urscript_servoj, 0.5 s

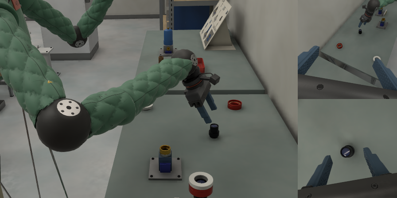R joints 37 59 -49 112 -138 77 85, 759 -397 105, 44 -10 -89, -59 -78 -20, 64. L joints 36 33 -8 122 -94 86 -43, 700 180 461, 30 -82 -49, -92 -11 -38, 110. Torso joints 825. Camera 300 -1414 672, 21 88 -42, 97 -25 -3
servoj([0.6428, 1.0328, -0.8630, 1.9537, -2.4112, 1.3356, 1.4818]) # right
rq_move(106) # right
servoj([0.6317, 0.5803, -0.1453, 2.1320, -1.6453, 1.4977, -0.7492]) # left
rq_move(0) # left
set_torso([0.825])

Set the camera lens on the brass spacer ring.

servoj([0.6605, 1.0100, -0.8771, 1.9366, -2.4356, 1.3325, 1.4380]) # right
